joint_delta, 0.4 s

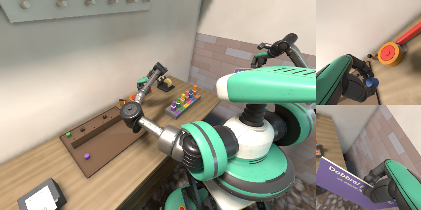R joints 130 87 -73 117 -95 107 -136, 395 -394 342, 0 0 -100, 94 -34 0, 0, tips 16 39 124, 25 51 126, 5 52 125, -10 43 56, -22 42 51. L joints 98 39 -74 87 47 -106 67, 613 251 177, -11 18 -98, -82 -58 -1, 17, tips 15 -30 124, 24 -62 125, 7 -63 125, -10 -43 56, -22 -42 51. Torso joints 210. Base. Camera -159 440 717, 72 -27 -63, -34 -94 2

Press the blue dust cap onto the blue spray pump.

R501498501498500501499500t504522491i496489495m500492496r500499500l500500500 L519392483472516543461485t501484496i498509497m500506498r500500500l500500500 T499 B500500500
